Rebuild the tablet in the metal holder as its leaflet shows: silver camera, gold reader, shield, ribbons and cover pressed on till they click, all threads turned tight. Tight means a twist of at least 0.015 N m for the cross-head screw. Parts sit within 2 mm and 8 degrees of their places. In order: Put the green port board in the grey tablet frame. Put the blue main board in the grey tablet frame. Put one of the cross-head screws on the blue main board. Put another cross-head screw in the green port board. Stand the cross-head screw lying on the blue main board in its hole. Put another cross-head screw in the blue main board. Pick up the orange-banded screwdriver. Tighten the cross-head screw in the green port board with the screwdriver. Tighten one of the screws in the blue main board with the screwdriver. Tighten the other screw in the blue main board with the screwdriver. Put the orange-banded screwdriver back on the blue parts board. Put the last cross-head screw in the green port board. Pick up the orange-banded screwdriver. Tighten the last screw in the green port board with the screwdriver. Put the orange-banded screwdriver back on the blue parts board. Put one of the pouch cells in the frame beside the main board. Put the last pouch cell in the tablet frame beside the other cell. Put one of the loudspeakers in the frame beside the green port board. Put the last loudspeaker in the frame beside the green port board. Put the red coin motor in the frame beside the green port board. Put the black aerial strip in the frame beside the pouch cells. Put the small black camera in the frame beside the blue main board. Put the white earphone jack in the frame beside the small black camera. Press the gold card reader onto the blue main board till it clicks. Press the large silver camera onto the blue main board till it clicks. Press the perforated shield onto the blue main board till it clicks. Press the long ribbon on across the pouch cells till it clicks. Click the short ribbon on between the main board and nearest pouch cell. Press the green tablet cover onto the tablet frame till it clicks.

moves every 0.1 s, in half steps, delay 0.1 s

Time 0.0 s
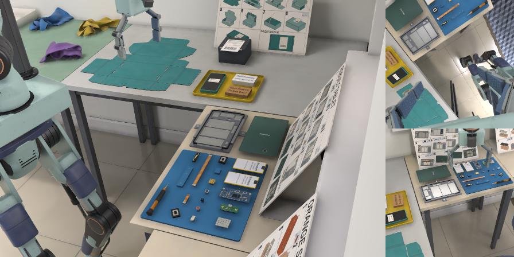C534 R452633555498600499438499422138e375532532

hold
B501502502
B504506506
B507513512
B510520519
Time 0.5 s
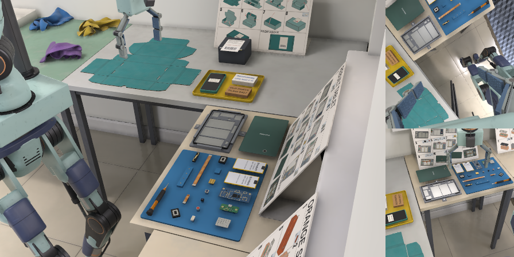C534 R455633558499600500439499421138e378532534

B513525524
B515529528
B517532531
B518534533
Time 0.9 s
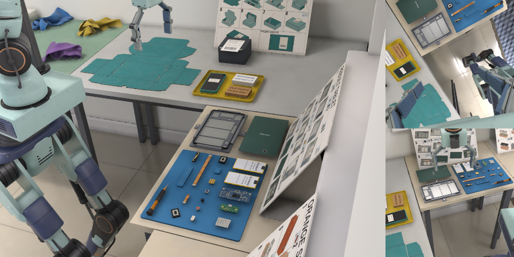C534 R465633573499600499446499416138e390532543

B518535534
B518534533
B517532531
B515529528
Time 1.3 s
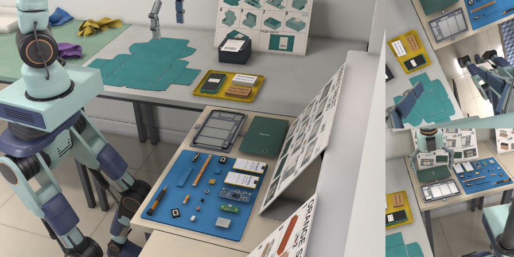C534 R475633592499600499455498411138e404532555

B513525524
B510519519
B507513513
B504507507
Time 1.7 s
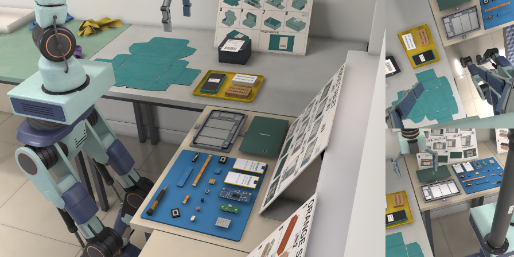C534 R480633604499600499460498408138e411532563

hold
hold
hold
hold
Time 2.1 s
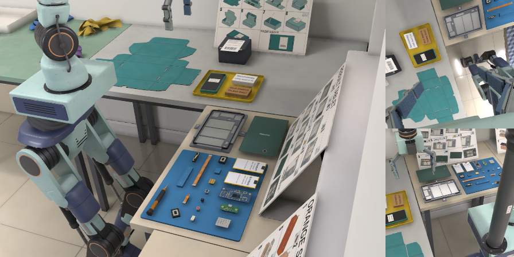C534 R480633605499600499460499408138e412532563

hold
R500504500
R500514500e500516500
R500530500e500532500
R500544500e502542501
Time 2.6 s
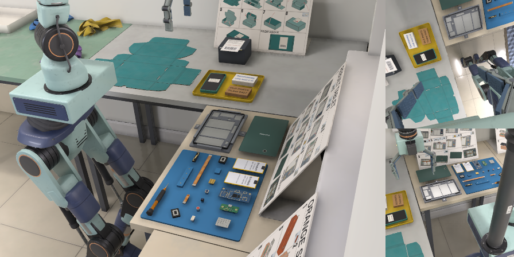C534 R480636605499600499460499408138e412535563

R500552500e504542502
R500548500e502542501
R500544500e500542500
R500542500e500542500
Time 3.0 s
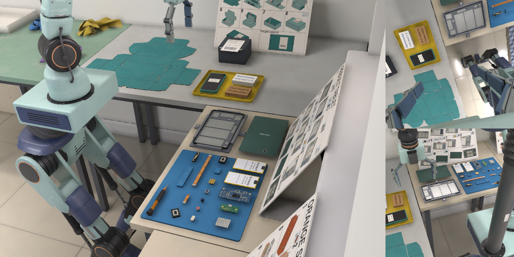C534 R481646605499600499460499408138e412545563

R500540500e500540500
R500538500e498540499
R500536500e498540499
R500528500e496540498
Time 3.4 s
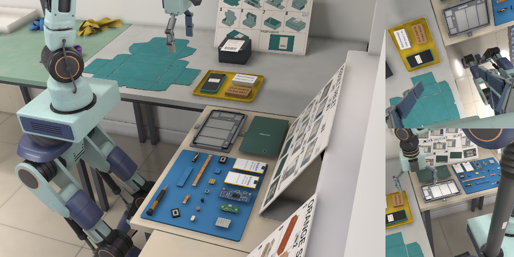C534 R481655605499600499460499408138e412554563

R500514500e496524498
hold
hold
hold
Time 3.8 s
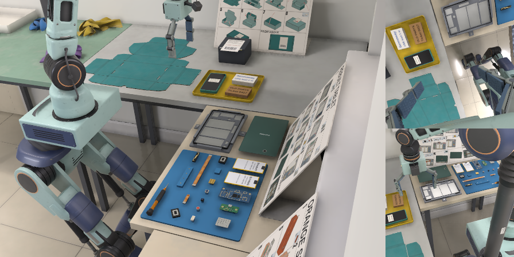C534 R481658605499600499460499408138e412557563

hold
R503500484500502500460
R507500463500504500460
R513500442500504500460
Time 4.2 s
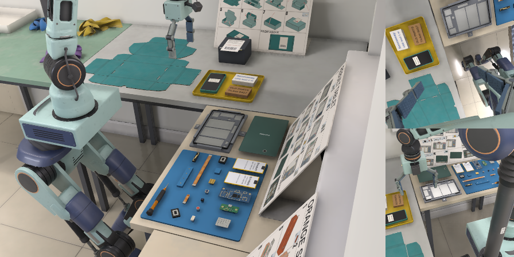C534 R481658601499600499459499409131e411556562

R517502428500506500460
R520502412500508500460
R521500401500508500460
R524500396500508500469
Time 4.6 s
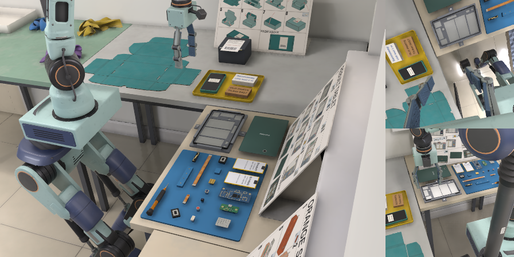C534 R485658582499600500454499411076e409555558

R525502394500508500500
R525504394498508499500
R523504393498510499500
R523506393498510499500
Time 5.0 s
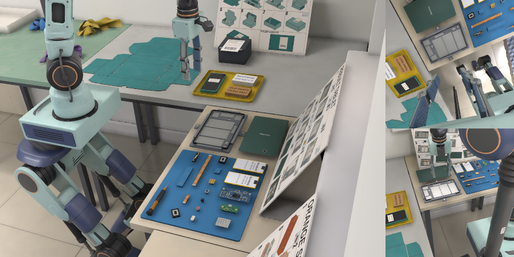C534 R491659559499600500448500414060e411555554

R525506394498508499500
R525508394498508499500
R525510394498510499500
R525512394498510499500
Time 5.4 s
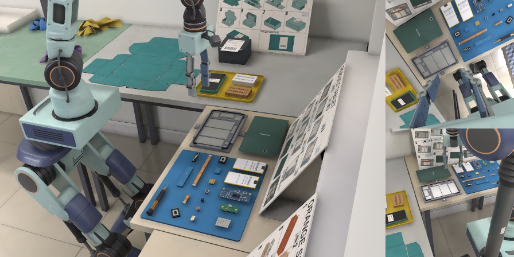C534 R496660535499600500443500418060e417557551

R524514396500508500500
R524518396501508498500
R523524398499510497500
R520530408498508499500
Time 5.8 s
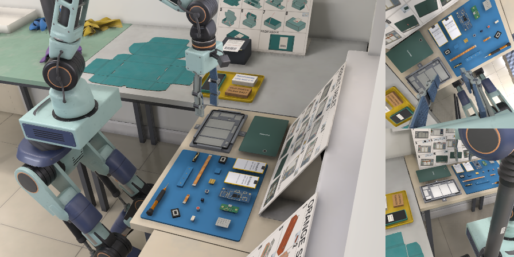C534 R501664512499600501437500422060e428561546

R518536422498506499500
R513542446498506499500
R506540470498506499500
R502524487
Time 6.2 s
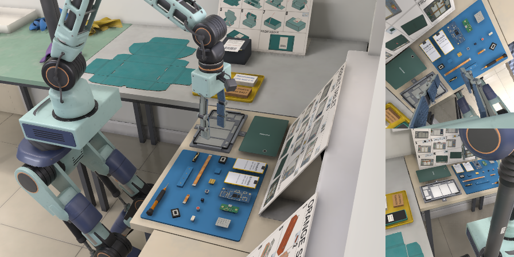C534 R504673500499600501434500425060e436566540

hold
R500500500
hold
R500498500500500500530
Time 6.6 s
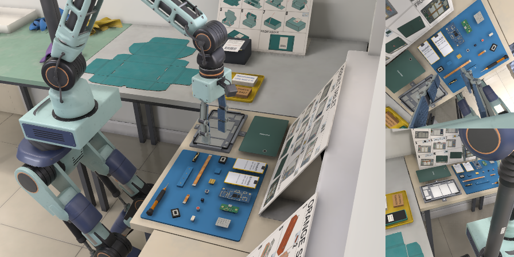C534 R504674499499600500434500425060e437566540

R500486500500498500500
R501476494501496498500
R502476472499490497500
R507482445500482500500
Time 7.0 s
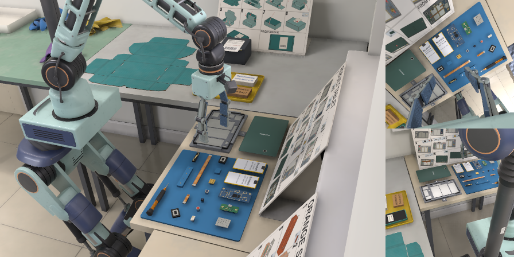C534 R504670496501600500437500423090e435565540

R507504426500474500500e528524469
R510528416500470500500e535530459
R506548432500472500500e532530458
R504558451499476497500e526528464
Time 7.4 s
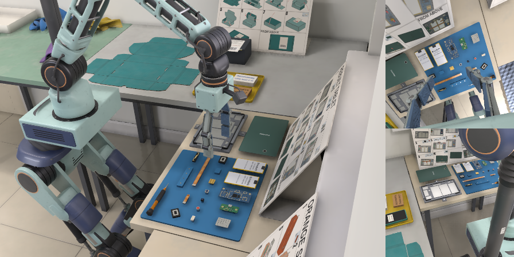C534 R505675480500600500454500411090e442572531

R503554475499482497500
R503542490498488499500
R499522497498494499500
hold
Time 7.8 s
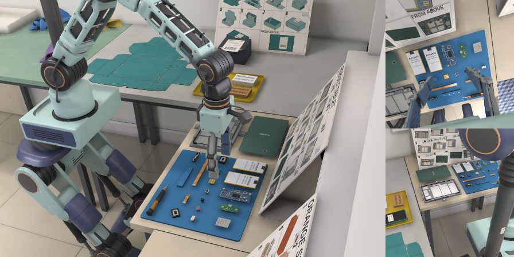C534 R506684477500600500463500407090e445575527

R500500500
hold
hold
hold
R503498488500520500460
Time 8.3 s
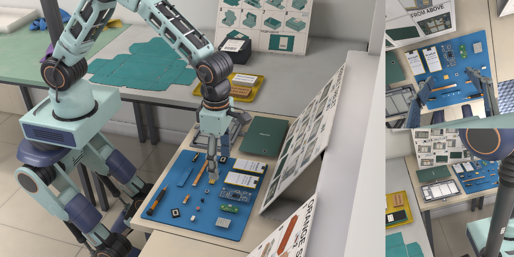C534 R506684477501600500463500407090e445575528

R506496474500540500460
R509496464500550500460
R509498462500554500460
R509502462500554500460
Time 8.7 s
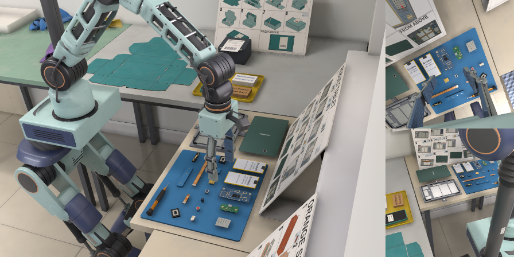C534 R507683471501600500437500422063e449579526

R509508464500554500463
R508516466500556500500
R508522470500556500500
R508526475498554499500
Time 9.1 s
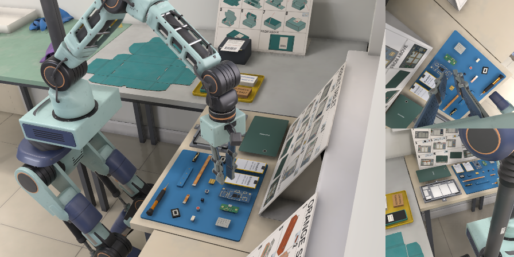C534 R509685463500600500411500455019e454585523

R506532478498554499500
R503536484498556499500
R503538490500556500500
R501536494500554500500
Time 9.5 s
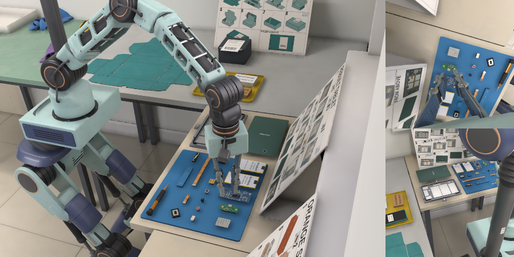C534 R510693459500600500400500496019e458591522

R501536494498552499500
R502534496498544499500
R501528498500534500500
R498516499500518500500
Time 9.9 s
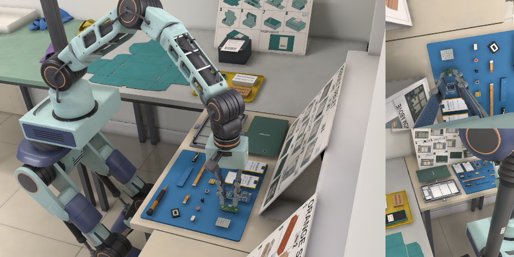C534 R511700458500600500405501532019e462595522

R500504500
hold
R500500500500500500500
hold
hold
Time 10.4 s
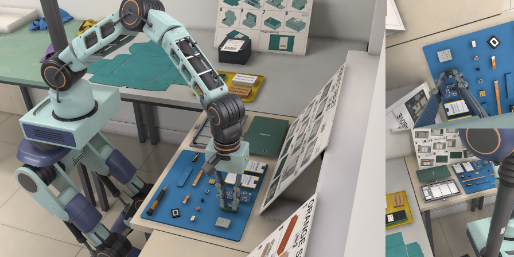C534 R510702458500600500407501537019e462595522

R500504500500502500500
R500508500
R500510500
R498510499
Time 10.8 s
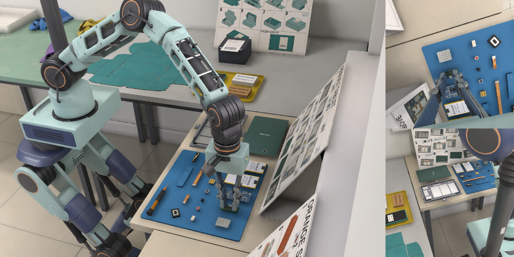C534 R510703458501600500407501538019e462596522

R497508501
R499504502
hold
R500502500500500500491
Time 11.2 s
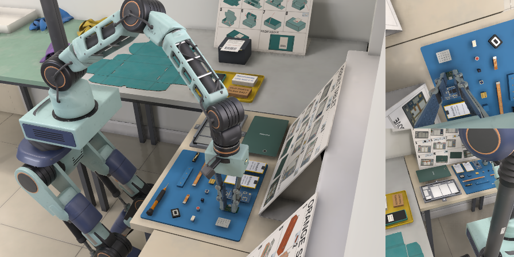C534 R510704458501600499407501538019e463596522

R500502500500500500491
R500502500500500500491
hold
R500500500500500500497
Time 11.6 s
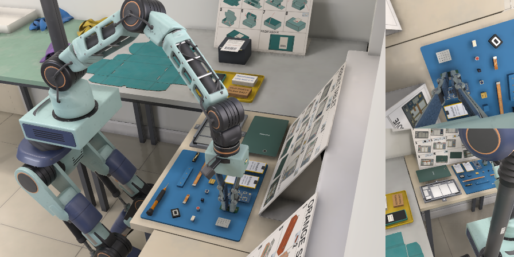C534 R510704458501600499407501538009e463596522

hold
hold
R500490504
R502480514
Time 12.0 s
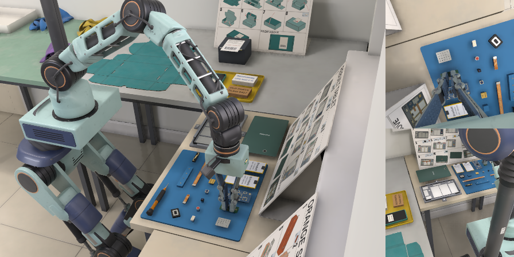C534 R510703458501600500407501538008e462596522

R502478537
R504484560
R506490583e495468560
R506492598e494466568
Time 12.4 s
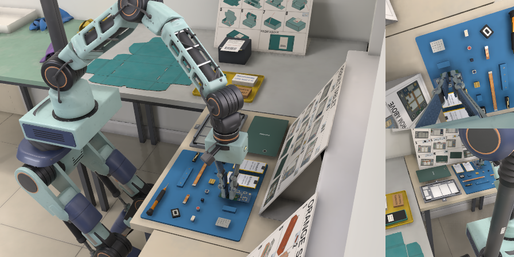C534 R511700471501600499407501538008e461589531

R506494607
R507494610
R508496608
R507498610
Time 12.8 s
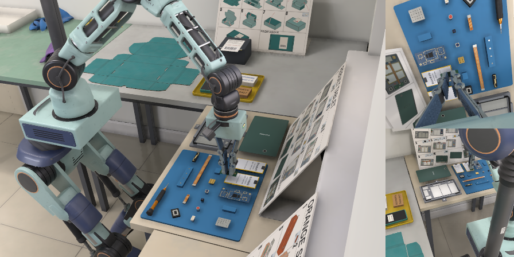C534 R513699495501600499407501538008e458582546

R505498609
R507498610
R507500610
R507502610
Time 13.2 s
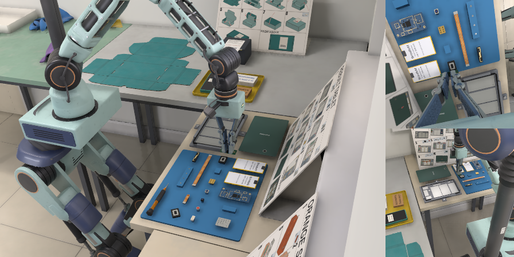C534 R514698519501600499408501538008e453578559

R506502607500498500500
R505502609
R507504610
R508506608
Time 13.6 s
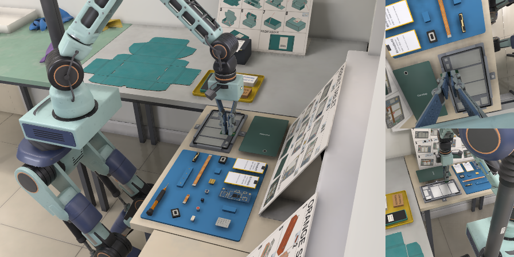C534 R516699543501600499407501537008e450577570

R507506605e488508552
R507508601
R506510588
R504510569
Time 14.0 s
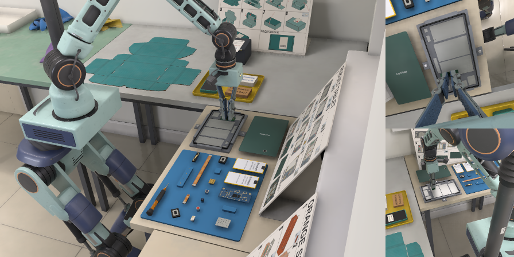C534 R517701565501600499407501537008e448579581

R501512549
R500512531
R502508514
hold
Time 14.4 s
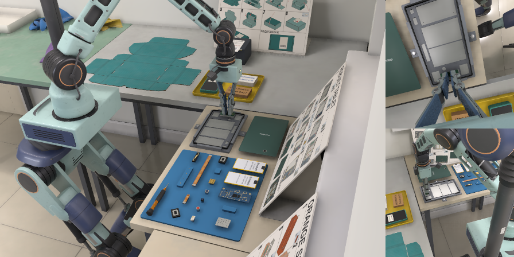C534 R518703573501600499407501537008e448581584

hold
hold
R500500500
R500502500498500499500
R499506502494500499500
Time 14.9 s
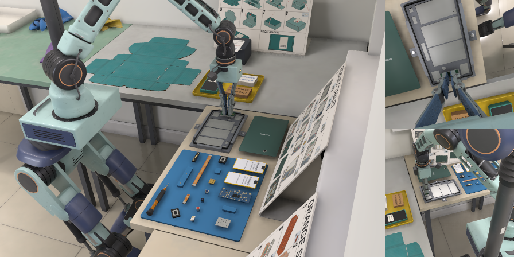C534 R518703573501600500407501537008e447581584

R497508501491500500500
R499508502
R500506500
R500504500
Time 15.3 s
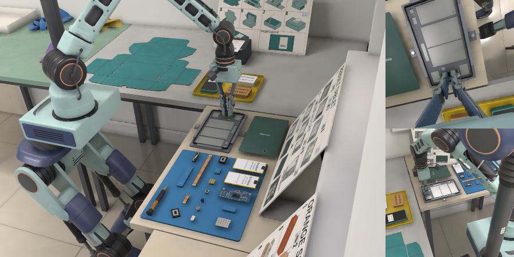C534 R517705573501600495407503537008e447582587

hold
R499504502
R498504504
R497504505
R497504505502500501500
R498504504506498501500
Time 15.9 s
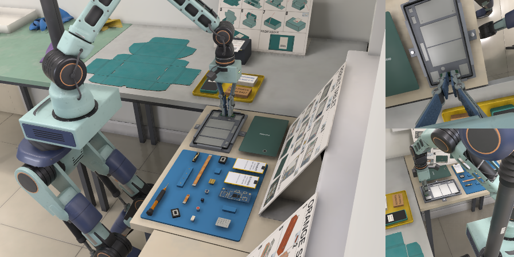C534 R517705574501600496407503537008e447582587

R497504501508498502500
R497504501506500501500
R499504502504500502505
R499504502
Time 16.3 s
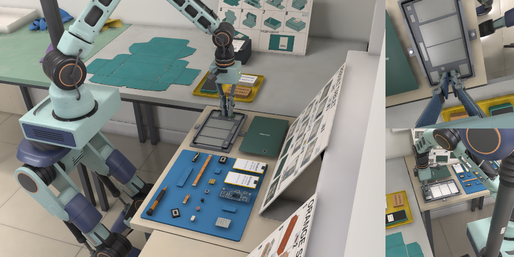C534 R517705574501600500407501537010e448581584

hold
hold
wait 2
R499494497500498500537
R501482489500494500500
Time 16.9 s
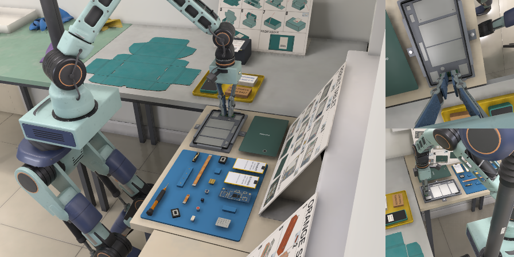C534 R517704574501600500407501536016e448581584

R503478466500484500500
R503482444500474500500
R504486424502468501500
R503488411502462501500
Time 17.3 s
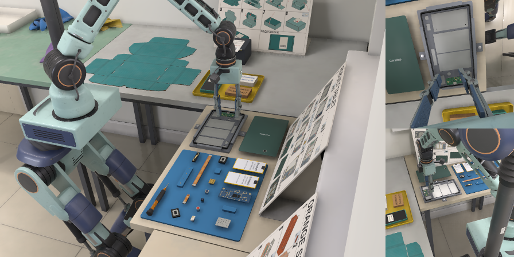C534 R518700562501600500402501519050e448578577

R505492402500458500500
R503494402500458500500
R504496400499458502500
R504496400499456502500
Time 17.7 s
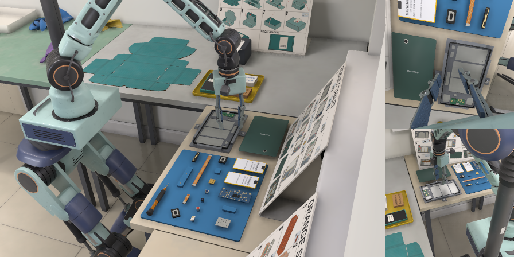C534 R518699540500600500401500487050e451577563

R506498401500456500500
R505498398500458500500
R505500398500458500500
R505500398498456499500
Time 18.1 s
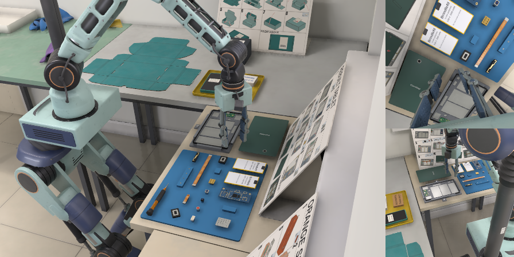C534 R520698518500600500410500456050e455579550

R505502398498456499500e514518444
R504502400501458498500e512520444
R504504400501458498500
R505504398498456499500
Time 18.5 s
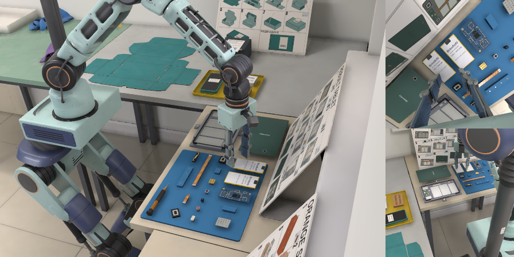C534 R520699495500600500430501429050e457583536

R507506403498458499500
R505506407500462500500
R503506421501466498500
R502508436499472497500
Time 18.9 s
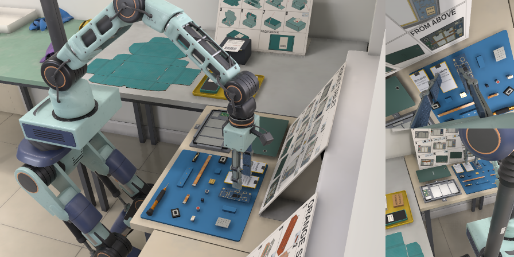C534 R521700475500600500454501411050e459590523

R502510454498482499500
R503512470498488499500
R503508486
hold
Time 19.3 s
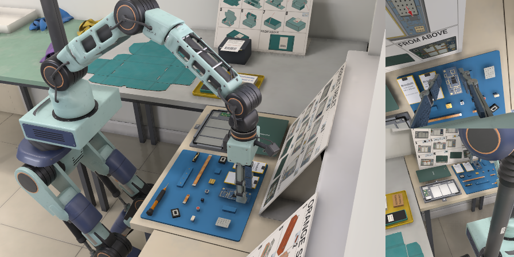C534 R522702468501600500463500407050e459594518

hold
hold
R500504500
R499508502
R499510502
